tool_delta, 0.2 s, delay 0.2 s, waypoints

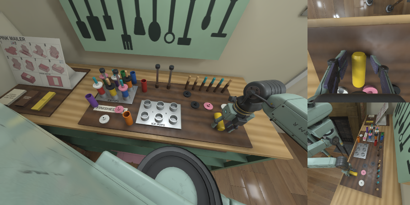R 338 475 223, 0 100 0, -98 0 18, 58. Base. Head 26 52. Camera 515, 0 79 62, 100 0 0

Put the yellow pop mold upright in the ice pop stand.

R487500486500517500500 B500500500
